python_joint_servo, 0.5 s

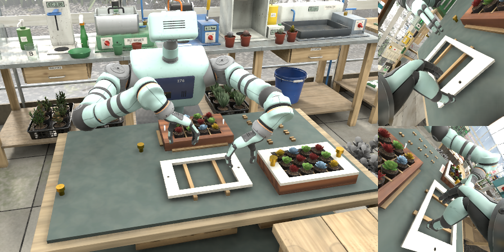R joints 93 45 -38 91 124 -100 16, 573 -35 117, 0 0 -100, 20 98 0, 58, tips 12 4 105, 18 75 106, 4 75 105. L joints 96 43 -40 55 136 -111 -21, 670 133 76, 0 0 -100, -1 100 0, 57, tips 12 -4 105, 18 -75 106, 4 -74 105. Torso joints 99. Base. Camera 1497 -203 699, -85 18 -49, 20 98 0
right.servo_j([1.624, 0.781, -0.664, 1.590, 2.157, -1.752, 0.283])
right.gripper.move(0.058)
right.move_thumb(0.012, 0.004, 0.105)
right.move_index(0.018, 0.075, 0.106)
right.move_middle(0.004, 0.075, 0.105)
left.servo_j([1.670, 0.748, -0.689, 0.963, 2.367, -1.933, -0.366])
left.gripper.move(0.057)
left.move_thumb(0.012, -0.004, 0.105)
left.move_index(0.018, -0.075, 0.106)
left.move_middle(0.004, -0.074, 0.105)
torso.move(0.099)
base.move(0.000, 0.000, 0.000)

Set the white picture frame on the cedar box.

right.servo_j([1.588, 0.753, -0.617, 1.275, 2.302, -1.909, -0.138])
right.gripper.move(0.059)
right.move_thumb(0.012, 0.003, 0.105)
right.move_middle(0.003, 0.075, 0.106)
left.servo_j([1.669, 0.750, -0.689, 0.966, 2.367, -1.932, -0.364])
left.gripper.move(0.058)
left.move_thumb(0.013, -0.004, 0.105)
